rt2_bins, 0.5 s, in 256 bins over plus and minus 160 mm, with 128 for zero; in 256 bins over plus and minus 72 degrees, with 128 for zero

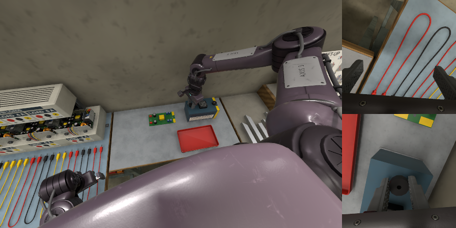R 488 -321 126, 0 0 -100, 99 13 0, 28. L 278 290 132, 10 15 -98, -18 97 13, 110. Base. Camera 119 -28 747, 49 -21 -85, -39 -92 0

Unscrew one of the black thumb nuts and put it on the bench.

0 125 162 164 128 128 86 212 128 127 128 128 128 128 0 128 128 128
